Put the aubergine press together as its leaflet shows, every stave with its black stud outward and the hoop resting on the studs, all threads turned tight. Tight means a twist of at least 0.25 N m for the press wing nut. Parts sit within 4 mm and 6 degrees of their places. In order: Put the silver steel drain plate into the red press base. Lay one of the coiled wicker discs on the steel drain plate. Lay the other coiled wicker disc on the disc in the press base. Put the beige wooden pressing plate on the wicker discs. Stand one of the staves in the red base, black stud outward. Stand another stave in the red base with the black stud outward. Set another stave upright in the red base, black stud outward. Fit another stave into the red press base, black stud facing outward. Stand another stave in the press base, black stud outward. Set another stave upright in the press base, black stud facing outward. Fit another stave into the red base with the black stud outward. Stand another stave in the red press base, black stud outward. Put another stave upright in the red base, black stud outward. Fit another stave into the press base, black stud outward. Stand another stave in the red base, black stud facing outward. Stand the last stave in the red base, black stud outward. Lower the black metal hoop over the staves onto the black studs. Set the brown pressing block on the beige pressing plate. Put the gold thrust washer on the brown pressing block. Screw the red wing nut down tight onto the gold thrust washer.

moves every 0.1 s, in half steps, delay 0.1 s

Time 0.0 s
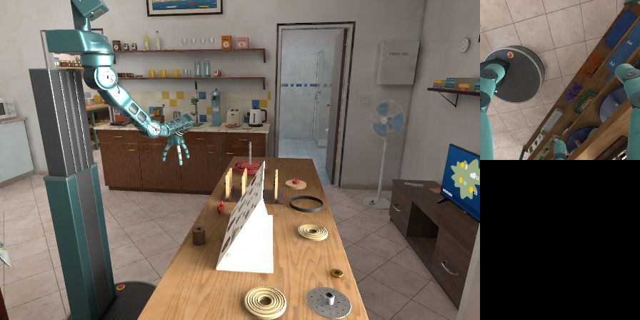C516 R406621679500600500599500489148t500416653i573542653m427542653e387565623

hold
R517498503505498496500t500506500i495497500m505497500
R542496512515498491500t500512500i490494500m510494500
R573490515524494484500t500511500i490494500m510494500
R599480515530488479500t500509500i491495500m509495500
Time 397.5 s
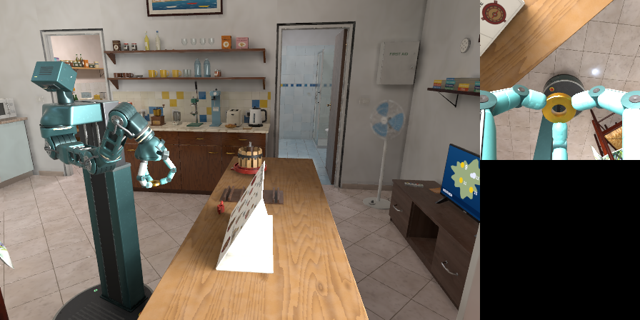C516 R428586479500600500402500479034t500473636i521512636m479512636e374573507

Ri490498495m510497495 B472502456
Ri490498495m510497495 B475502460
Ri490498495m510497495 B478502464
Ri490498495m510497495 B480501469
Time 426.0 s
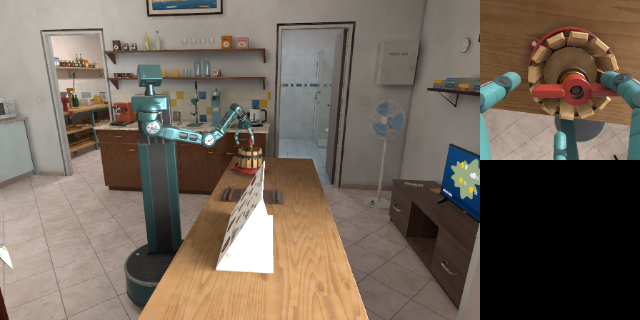C516 R508607741516599503449511414113t500436652i558533653m445532653e447600709

R442500539
R460500548i498499500
R482500548
R496500545i496498500
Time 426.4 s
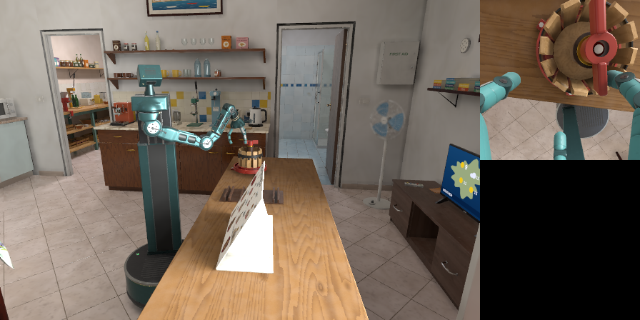C516 R499608750516599502449510415115t500436652i559534652m445532653e443603715

R504500535i495497500
R508500529
R510498525i492495500
R511498524i490494501
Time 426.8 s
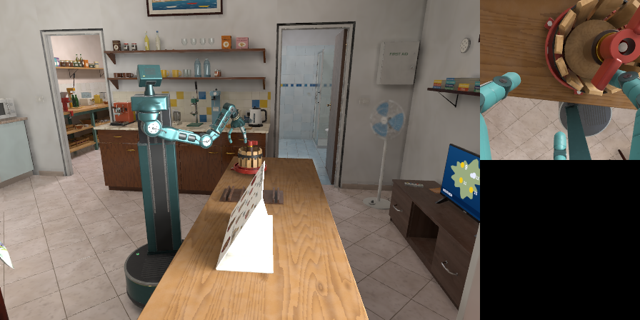C516 R500608755515599502448509415117t500436652i562536651m445532653e442600718

Ri488493501
Ri487492502
Ri485491502
Ri484491502
R505498510i483490502
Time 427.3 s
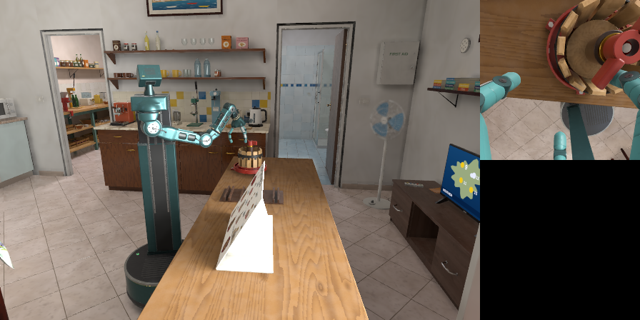C516 R500608755515599502446509416117t500436652i562536651m445532653e442600719

R498498499i482489502
R491498485i481489502
R486496477i482490501
R488488474
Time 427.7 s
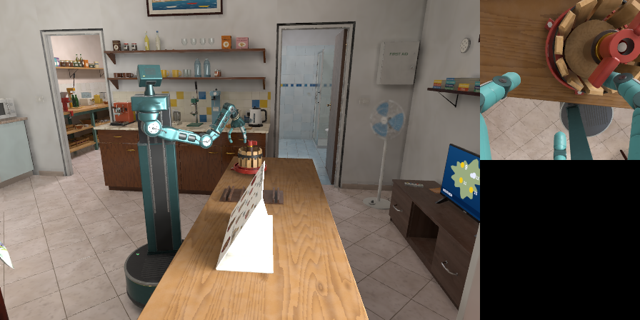C516 R499608753515599502448510415107t500436652i550529653m445532653e442602717

R493466481i497498500
R497444489i509505500
R495428497i512507500
R489418503i511506499
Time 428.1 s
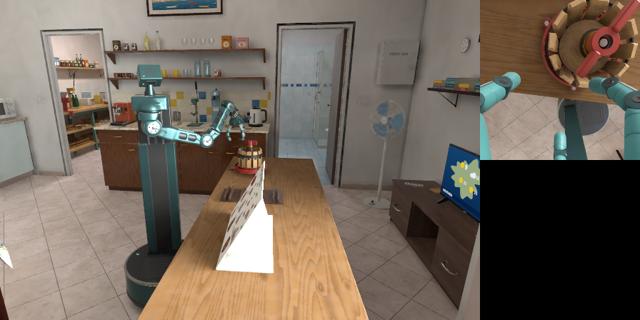C516 R498601750516599502449510414103t500436652i545526653m445532653e444599716

R483410504
R480406502
R482418503
R486436503
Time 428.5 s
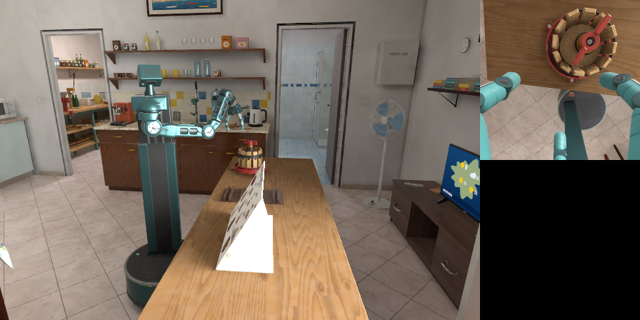C516 R495583750515599502449510414111t500436652i555532652m445532653e447584719

R492464502
hold
hold
hold
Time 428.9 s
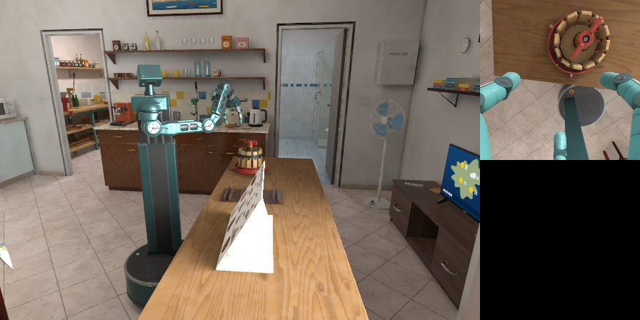C516 R493574751515599502449510414112t500436652i555532652m445532653e447576720

hold
R500500500
hold
hold
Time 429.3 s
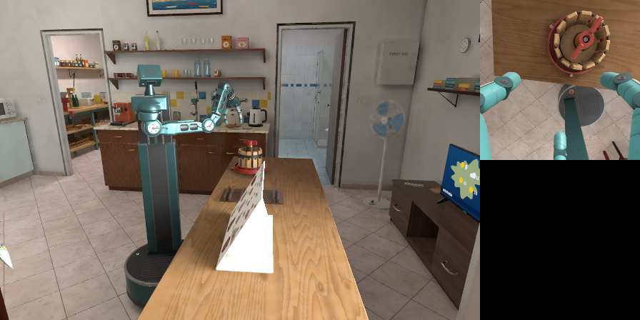C516 R493574751515599502449510415112t500436652i555532652m445532653e447576720

hold
hold
hold
hold
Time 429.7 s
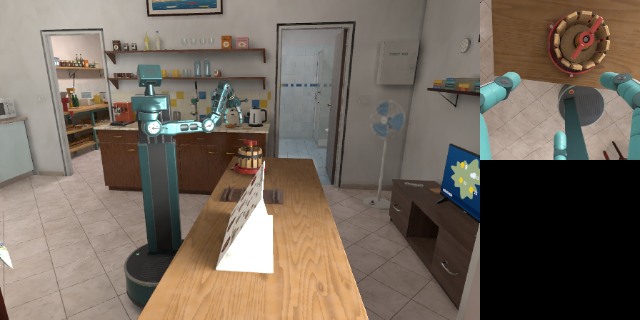C516 R493574751515599502449510414112t500436652i555532652m445532653e447576720

done
